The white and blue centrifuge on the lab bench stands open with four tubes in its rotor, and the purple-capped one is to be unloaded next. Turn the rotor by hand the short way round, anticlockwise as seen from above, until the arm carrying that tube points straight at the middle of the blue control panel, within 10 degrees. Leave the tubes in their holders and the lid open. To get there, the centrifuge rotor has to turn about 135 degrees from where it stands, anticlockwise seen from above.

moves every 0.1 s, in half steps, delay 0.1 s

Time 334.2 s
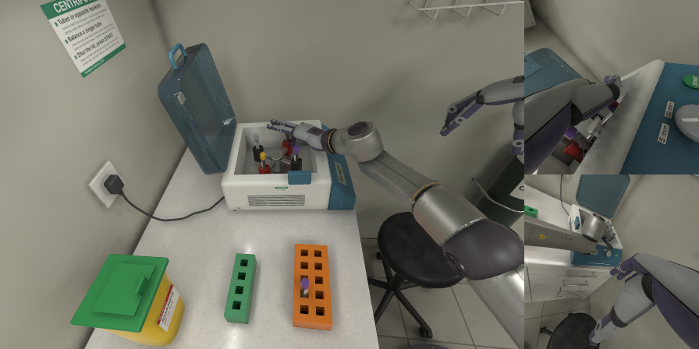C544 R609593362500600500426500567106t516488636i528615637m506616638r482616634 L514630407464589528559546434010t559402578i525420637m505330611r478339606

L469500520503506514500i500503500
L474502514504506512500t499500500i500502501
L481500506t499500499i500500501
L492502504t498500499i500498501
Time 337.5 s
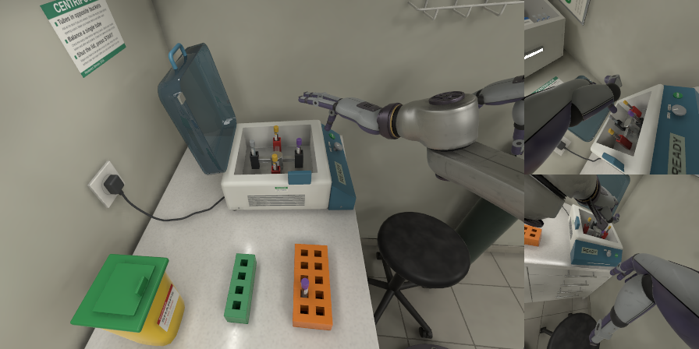C544 R609593362500600500426500567106t516488636i528615637m505616638r482616634 L534596376461587530550547427010t560402578i525421638m505330611r478339606

Lt499500500
hold
hold
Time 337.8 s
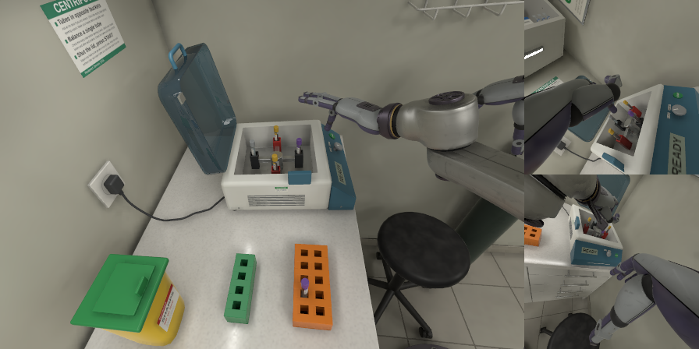C544 R609593362500600500426500567106t516488636i528615637m505616638r482616634 L534596376461587530550547427010t559402578i525421638m506330611r478339606

hold
Lt499500500
hold
Lt499501500
Lt499501500
Lt499501499
hold
Lt501500500
Lt502499501
done
